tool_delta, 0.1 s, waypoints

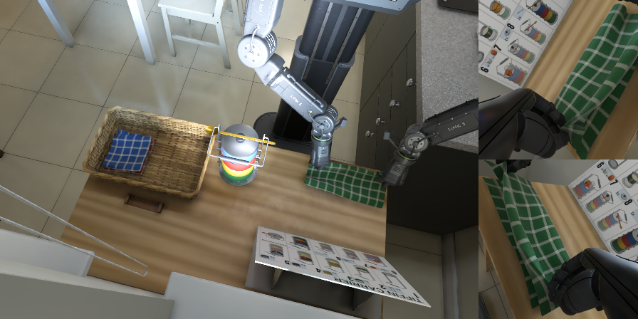R 317 1015 472, -5 97 24, 19 24 -95, 0, tips 13 38 102, 19 46 104, 4 46 103, -8 36 47, -18 35 43. L 539 1005 403, 21 97 13, 49 -21 85, 0, tips 13 -34 102, 19 -46 105, 5 -46 103, -8 -36 47, -18 -35 43. Base. Camera 1069, 4 91 42, 100 -4 0

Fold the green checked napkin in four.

R502497502500500500501t501502499i500498500m501499500r500499501l501499501 L501503501500500500500t500496499i499502499m500501500r500501500l500500500 B500500500
